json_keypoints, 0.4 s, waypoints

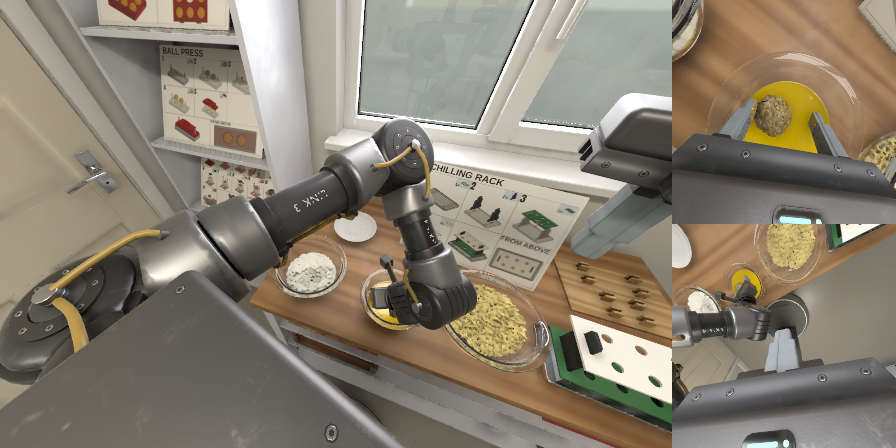R 377 -83 470, 0 0 -100, 0 -100 0, 0. L 443 96 52, 41 27 -87, 61 -79 4, 74. Base. Head 34 46. Camera 117 45 642, 58 39 -72, 57 -83 0
{"right": {"points": [376.8, -83.2, 590.5, 376.7, -73.1, 470.5, 376.6, -93.1, 470.5]}, "left": {"points": [394.4, 63.2, 156.5, 471.7, 59.1, 53.6, 414.5, 133.1, 50.2]}, "base": [0.0, 0.0, 0.000], "head": [0.601, 0.798]}

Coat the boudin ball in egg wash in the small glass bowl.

{"right": {"points": [376.9, -83.1, 590.4, 376.8, -72.8, 470.4, 376.7, -93.2, 470.4]}, "left": {"points": [409.8, 52.2, 156.6, 482.0, 71.6, 51.7, 404.4, 123.9, 49.7]}, "base": [0.0, 0.0, -0.001], "head": [0.599, 0.796]}
